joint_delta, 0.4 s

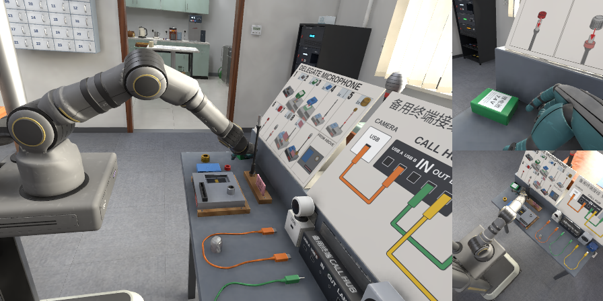R joints 10 55 28 84 -119 -14 127, 609 215 828, -8 59 -80, 99 13 0, 39, tips 13 4 105, 13 75 106, 5 37 62. Torso joints 509. Base. Camera 331 -649 1266, 22 88 -42, 98 -20 8

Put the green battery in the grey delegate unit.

R496503501498503504499503t500496500i500504500m500500500
